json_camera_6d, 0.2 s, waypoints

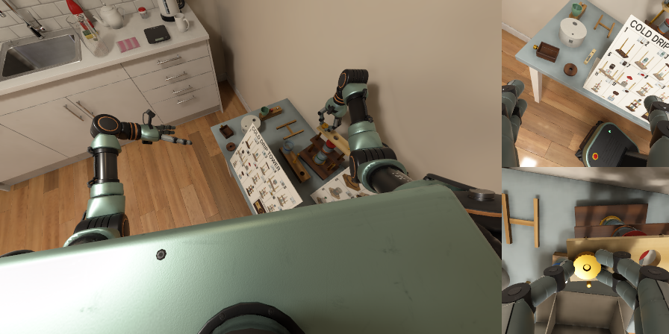R 351 -199 788, 0 43 90, 61 72 -34, 21, tips 0 -19 145, 12 19 147, -12 19 147. L -298 -130 699, 65 -5 76, 69 46 -56, 126, tips 0 75 145, 12 -74 147, -12 -74 147. Base. Camera 890, 0 -43 -90
{"right": {"position": [0.351, -0.199, 0.788], "rotation": [0.796, -0.549, 0.256, 0.606, 0.719, -0.342], "gripper": 0.021, "thumb": [0.000, -0.019, 0.145], "index": [0.012, 0.019, 0.147], "middle": [-0.012, 0.019, 0.147]}, "left": {"position": [-0.298, -0.130, 0.699], "rotation": [0.320, -0.889, -0.329, 0.693, 0.456, -0.558], "gripper": 0.126, "thumb": [0.000, 0.075, 0.145], "index": [0.012, -0.074, 0.147], "middle": [-0.012, -0.074, 0.147]}, "base": [0.000, 0.000, 0.000]}

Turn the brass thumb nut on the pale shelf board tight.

{"right": {"position": [0.350, -0.199, 0.788], "rotation": [0.796, -0.548, 0.256, 0.605, 0.720, -0.340], "gripper": 0.025, "thumb": [0.000, -0.022, 0.145], "index": [0.012, 0.021, 0.147], "middle": [-0.012, 0.021, 0.147]}, "left": {"position": [-0.299, -0.130, 0.698], "rotation": [0.319, -0.888, -0.330, 0.693, 0.457, -0.558], "gripper": 0.126, "thumb": [0.000, 0.075, 0.145], "index": [0.012, -0.074, 0.147], "middle": [-0.012, -0.074, 0.147]}, "base": [0.000, 0.000, 0.000]}
